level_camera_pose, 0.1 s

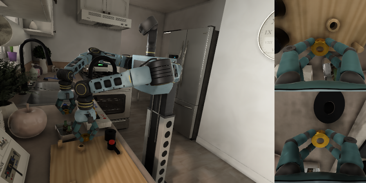R -401 373 857, 0 100 0, 78 0 63, 20, tips 20 -17 130, 19 19 131, -19 19 130, -19 -18 130. L -197 372 596, 0 100 0, -85 0 -52, 22, tips 19 18 130, 19 -20 130, -19 -19 130, -19 18 130. Base. Camera 412, 2 24 97, 100 -9 0
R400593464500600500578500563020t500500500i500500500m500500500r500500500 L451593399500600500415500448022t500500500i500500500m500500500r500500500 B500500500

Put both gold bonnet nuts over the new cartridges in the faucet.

R403586468500600500543500590005t499517493i500473487m500473487r500526488 L450585405500600500430500429007t500490496i500519492m500518493r500481492
